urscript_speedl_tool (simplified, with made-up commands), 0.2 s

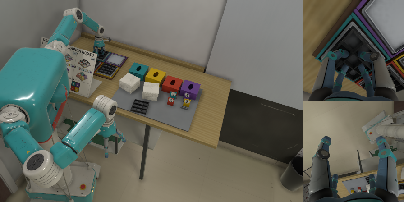R -109 887 638, 0 100 0, -10 0 99, 126, tips 0 -73 124, 73 0 123, 0 73 123, -72 0 123. L -308 1173 1693, 0 100 0, 95 0 -32, 35, tips 0 23 124, 24 0 123, 0 -25 124, -24 0 123. Base. Camera 2023, 7 70 71, 100 -9 0

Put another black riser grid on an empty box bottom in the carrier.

right: speedl(in_tool([0.000, 0.000, 0.000, 0.00, 0.00, 0.00]), a=5)
right: rq_move(1)
right: set_thumb([0.000, 0.000, 0.000])
right: set_index([0.000, 0.000, 0.000])
right: set_middle([0.000, 0.000, 0.000])
right: set_ring([0.000, 0.000, 0.000])
left: speedl(in_tool([0.000, 0.000, 0.000, 0.00, 0.00, 0.00]), a=5)
left: rq_move(167)
left: set_thumb([0.000, 0.025, -0.002])
left: set_index([0.019, 0.000, 0.000])
left: set_middle([0.000, -0.019, -0.002])
left: set_ring([-0.019, 0.000, 0.000])
set_base([0.000, 0.000, 0.00])
